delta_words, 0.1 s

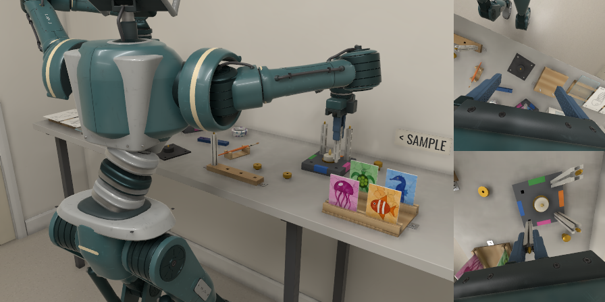R 333 430 1261, 0 100 0, 60 0 80, 15. L -275 277 1446, 0 100 0, -87 0 50, 110. Base. Camera 562, 0 35 94, 100 1 0

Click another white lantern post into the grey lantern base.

R left 1 down 6 away 1 tipaway 0 close 8 L right 0 B500500500
